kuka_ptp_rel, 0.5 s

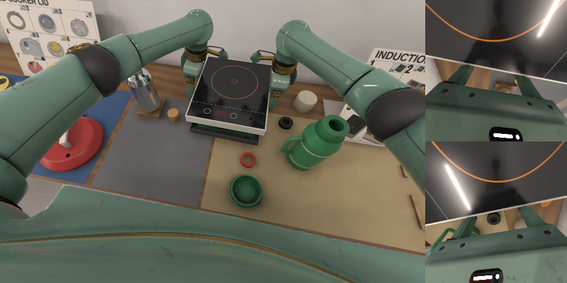R joints 74 9 -74 50 98 -105 -16, 589 -112 102, -1 -3 -100, 100 -4 -1, 90. L joints 76 13 -77 48 99 -106 -24, 599 170 100, -1 12 -99, -100 4 2, 90. Torso joints 369. Base. Camera 120 12 587, 46 9 -88, 18 -98 0

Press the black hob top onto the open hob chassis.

R: PTP_REL {A1 -0.68, A2 -1.04, A3 0.18, A4 -2.53, A5 -1.06, A6 1.54, A7 -2.56}
R: GRIP(90.0)
L: PTP_REL {A1 -0.66, A2 -0.91, A3 0.07, A4 -2.29, A5 -1.27, A6 1.65, A7 -1.94}
L: GRIP(90.4)
